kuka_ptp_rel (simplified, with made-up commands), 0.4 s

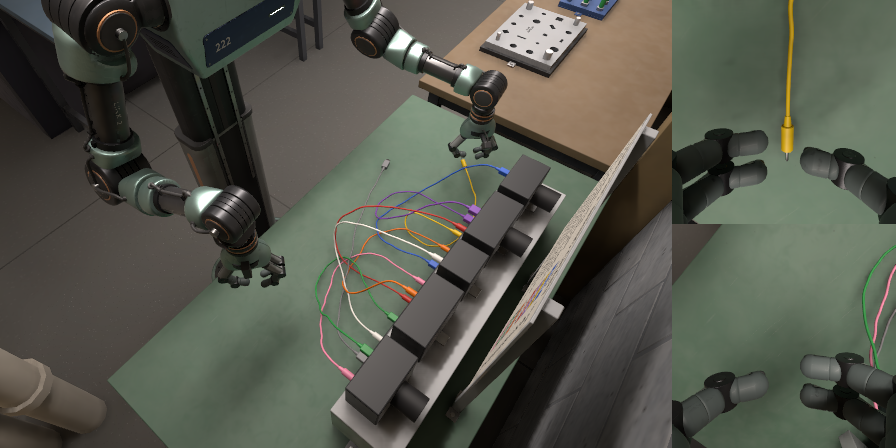R joints -13 15 125 15 -110 -41, 332 -280 172, 0 0 -100, 65 76 0, 21, tips 0 -19 130, 12 19 130, -12 18 131. L joints 10 22 73 19 -83 37, 467 418 54, 2 5 -100, -73 -68 -5, 21, tips 0 20 130, 12 -19 131, -12 -19 130. Torso joints 882. Base. Camera 723 -481 954, -37 44 -82, 78 63 -2

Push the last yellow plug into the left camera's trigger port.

R: GRIP(20.7)
L: PTP_REL {A1 0.52, A2 -0.60, A3 -2.16, A4 -0.55, A5 1.58, A6 -0.54}
